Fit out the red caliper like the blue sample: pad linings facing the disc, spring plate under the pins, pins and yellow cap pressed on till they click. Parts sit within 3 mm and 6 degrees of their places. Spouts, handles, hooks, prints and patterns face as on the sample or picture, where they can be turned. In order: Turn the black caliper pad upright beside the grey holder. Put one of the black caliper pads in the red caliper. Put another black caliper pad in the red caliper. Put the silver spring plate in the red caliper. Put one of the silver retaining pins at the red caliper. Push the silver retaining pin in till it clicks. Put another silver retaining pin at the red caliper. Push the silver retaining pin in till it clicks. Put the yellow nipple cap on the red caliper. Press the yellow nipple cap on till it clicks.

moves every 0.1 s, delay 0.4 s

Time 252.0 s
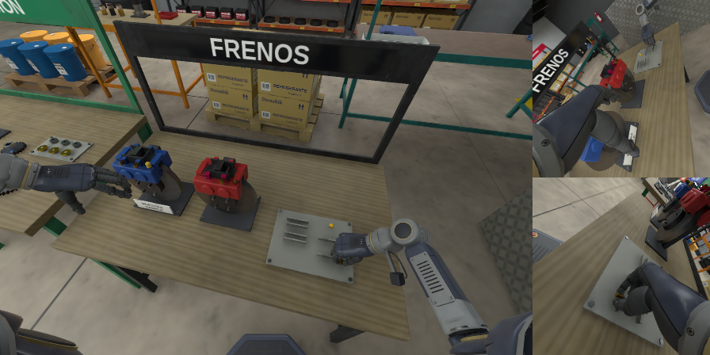C549 R561679314500600500403500523000t515536625i516558625m506544574r490540565l479539559e594624236 L398618330513598511408516466096t515512623i521394624m504394625r487393622l472396602e384598250 E500549

R500494499m500500497r500500497l500500498
R500486499m500500497r500500497l500500498
R498477499
R489466498m500500497r500501498l500501498
R477460497e507496506
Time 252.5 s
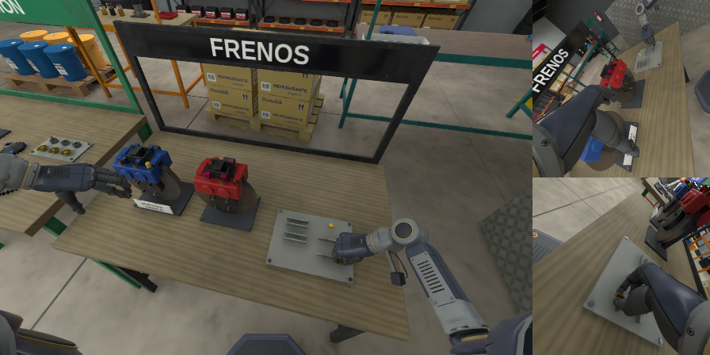C549 R561678314500600500403500523000t515537624i516558625m506544569r490540561l479540555e594624236 L398618330513598511408516466096t515512623i521394624m504394625r487393622l472396602e384598250 E500549

R468460497e505497511
R462464497t502514495m500501498r499501499l500501499e502499515
R457468498
R455472498
R454474498m500500499r500501499
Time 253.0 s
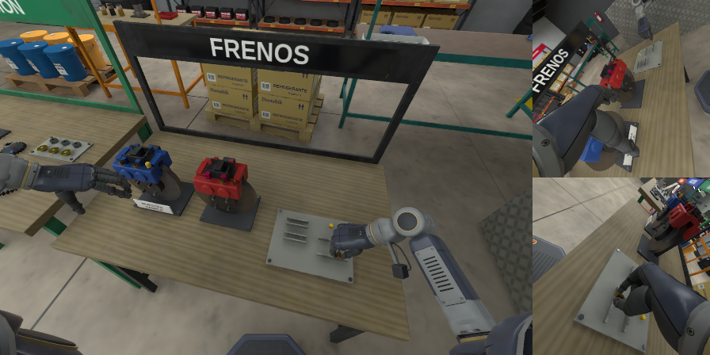C549 R554662314500600500403500523000t515537624i516558625m507544565r491541557l479541552e597622237 L398618330513598511408516466096t515512623i521394624m504394625r487393622l472396602e384598250 E500549

R453476498
R453477499
R452478500
R451480500e487491545
R451481500e484488547
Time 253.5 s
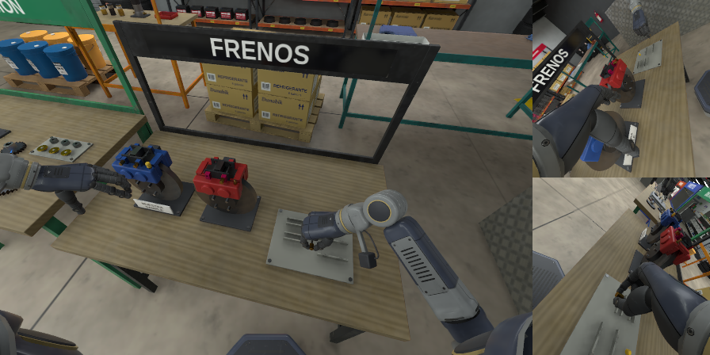C549 R530646313501600500403501523000t515537624i516558625m507545563r490542556l478542551e596622249 L398618330513598511408516466096t515512623i521394624m504394625r487393622l472396602e384598250 E500549

R451481502e478486547
R450482503e473485545
R450483504e468483542
R450484505e465482539
R451485507e463481535
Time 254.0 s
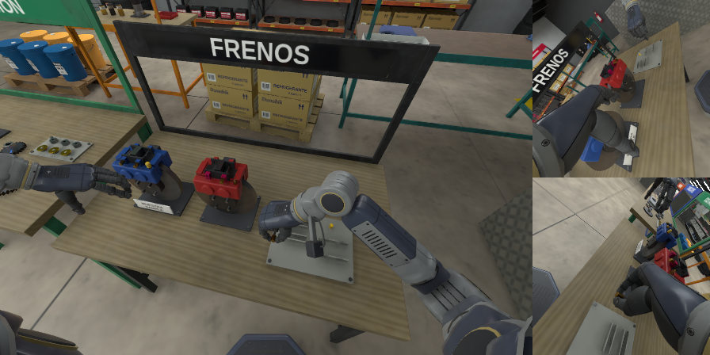C549 R503635314501600500403501523000t515537624i516558625m507545563r490542556l478542551e590618272 L398618330513598511408516466096t515512623i521394624m504394625r487393622l472396602e384598250 E500549

R451486509e460479530
R452487513e459478525
R454488517e459478521
R459491521e463479516
R467494524
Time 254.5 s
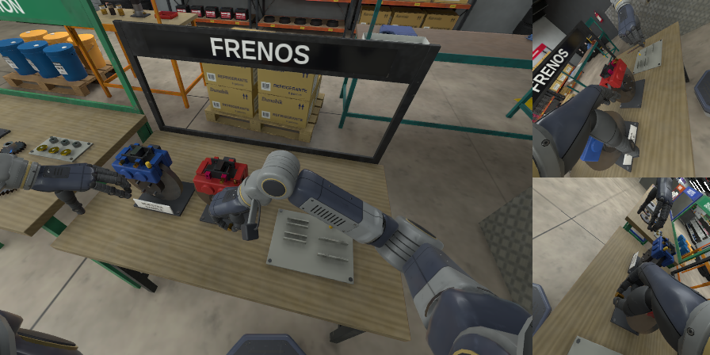C549 R476626317501600500403501523000t515537624i516558625m507545563r490542556l478542551e572608295 L398618330513598511408516466096t515512623i521394624m504394625r487393622l472396602e384598250 E500549

R481497522
R493499516
R501499509
hold
hold
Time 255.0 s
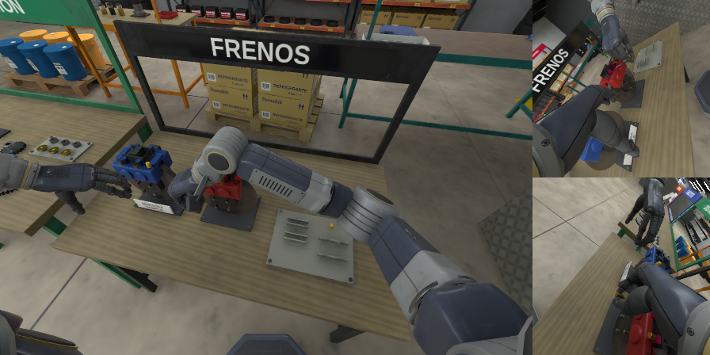C549 R453621328500600499403501523000t515537624i516558625m507545563r490542556l478542551e551596306 L398618330513598511408516466096t515512623i521394624m504394625r487393622l472396602e384598250 E500549

R501500499
R501501499
R501503500502501500500
R502505501504502499500
R503503502504501499500
